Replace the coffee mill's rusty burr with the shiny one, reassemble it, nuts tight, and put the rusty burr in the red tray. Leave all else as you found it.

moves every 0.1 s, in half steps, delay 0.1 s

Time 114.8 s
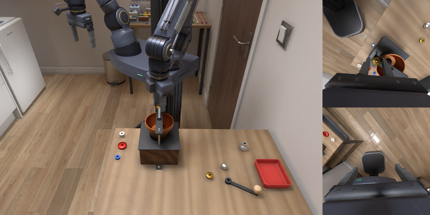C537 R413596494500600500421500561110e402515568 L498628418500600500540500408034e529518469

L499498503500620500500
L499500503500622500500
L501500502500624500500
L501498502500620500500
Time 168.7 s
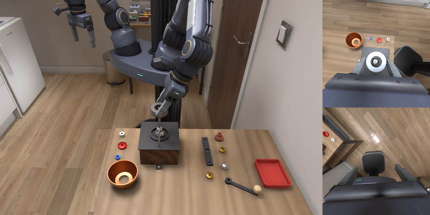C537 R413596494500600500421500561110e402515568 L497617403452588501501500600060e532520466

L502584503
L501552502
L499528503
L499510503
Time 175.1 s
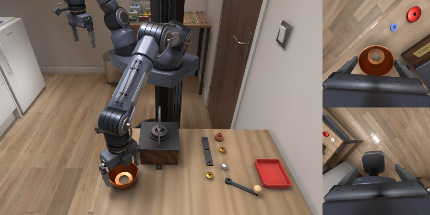C537 R413596494500600500421500561110e402515568 L467660368500600500571500570106e493566433

hold
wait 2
L501478502
L501454502
L503416505498502501500
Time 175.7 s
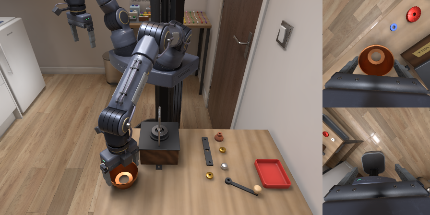C537 R413596494500600500421500561110e402515568 L467659368500600500571500570102e493565434

L510388513500506500500
L522370527500516500500
L535368542500526500500
L549378555500538500500
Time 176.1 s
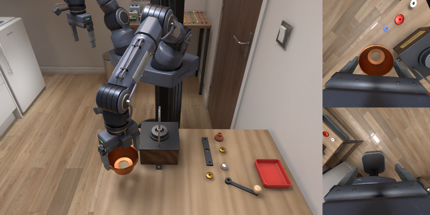C537 R413596494500600500421500561110e402515568 L468642370500600500573500568102e497551439

L556384565502550499500
L563394573501560497500
L567400580500564500500
L572410584500556500500
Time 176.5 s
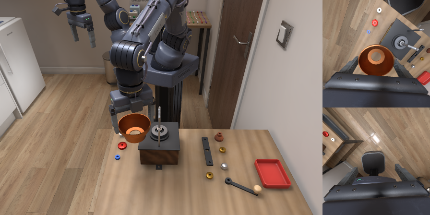C537 R413596494500600500421500561110e402515568 L480615383500600500593500538102e509530452

L574420585502548499500
L563442573502534499500
L546468554502522499500
L526506531502512499500
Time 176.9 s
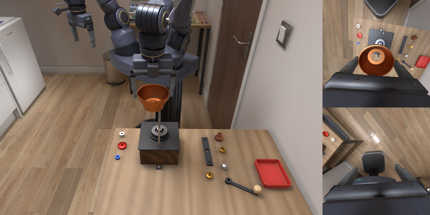C537 R414595494500600500421500561110e402515568 L494599399500600499600500504102e524518469

L510540513
L502582503
L501608502
L502608503e488524458
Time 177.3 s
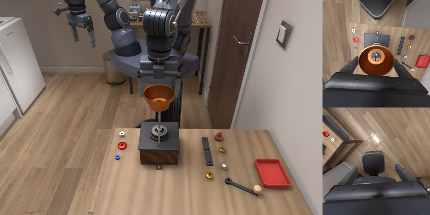C537 R413596494500600500421500561110e402515568 L497606403500600500600500499102e526517469

L501590502
L501558502
L499534503
L499512503
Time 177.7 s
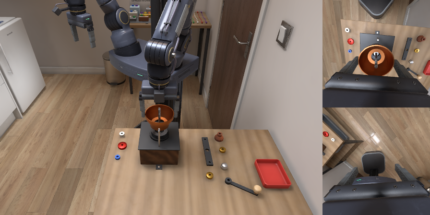C537 R413596493500600500421500561110e402515568 L498626403500600501600500499102e524522462

hold
hold
L502512503
L502526503
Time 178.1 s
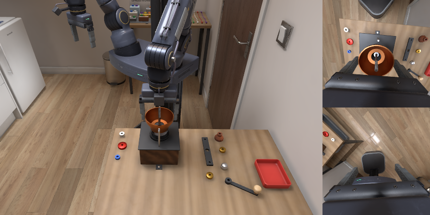C537 R413596494500600500421500561110e402515568 L498628403500600500600500499102e523523461

L502530503
L499522503
L499510503
hold
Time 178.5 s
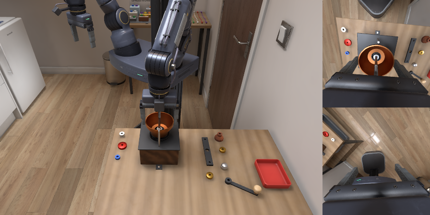C537 R413596494500600500421500561110e402515568 L498634403500600500600500499102e522524458

hold
L501500502498500501510
hold
hold
hold
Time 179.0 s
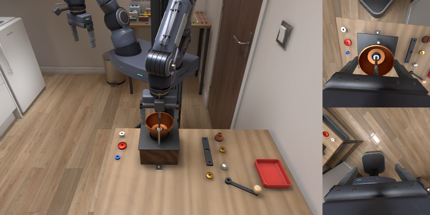C537 R413596494500600500421500561110e402515568 L498634403500600500600500499102e522524458

hold
hold
L501488502
L501472502
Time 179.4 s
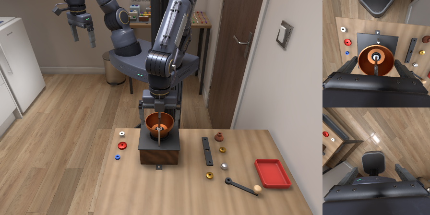C537 R413596494500600500421500561110e402515568 L498634403500600500600500499110e522524458

L499444503
L499416503
L505406502
L515420503
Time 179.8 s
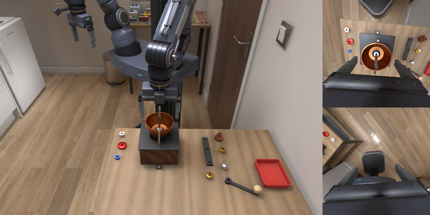C537 R413596494500600500421500561110e402515568 L498626403499600500600501499110e524521463

L542444502502500499460
L582468500502500499460
L612498500500500500460
L625526502
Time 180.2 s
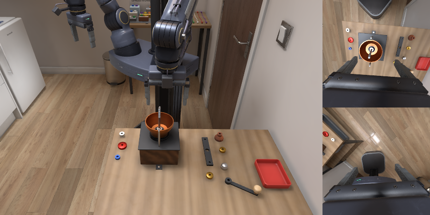C537 R413596494500600500421500561110e402515568 L506611403500600500600500499110e529518470

L620554502499500498460
L606574501499500498460
L590594501500500500463
L574610502
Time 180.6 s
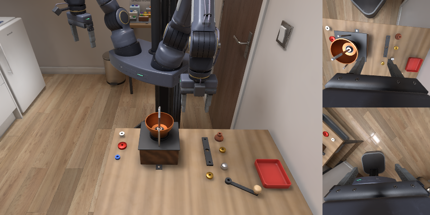C537 R414596494500600500421500561110e402515568 L528619403500600500600500499067e534519469

L557620503
L538620502
L524610503
L514592501
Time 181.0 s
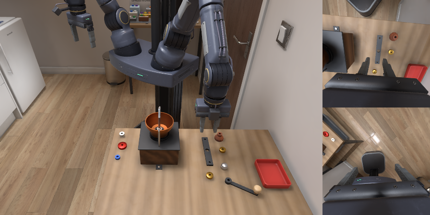C537 R414596493500600500421500561110e402515568 L542642403499600500600501499038e537529456

L505566502
L501540502
L500520504
L499506503
